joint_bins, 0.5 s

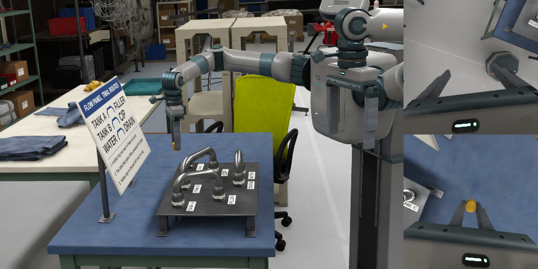R joints 98 65 -103 108 -89 84 47, 551 -418 90, 0 -1 -100, -9 -100 1, 32. L joints 2 117 12 106 120 -95 20, 422 529 350, 0 0 -100, 0 -100 0, 128. Torso joints 697. Base. Camera 1170 1548 725, -33 -90 -28, -93 36 -5

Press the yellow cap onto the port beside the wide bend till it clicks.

134 90 136 137 139 134 174 45 128 128 128 128 128 128 128 255 128 128 128 128
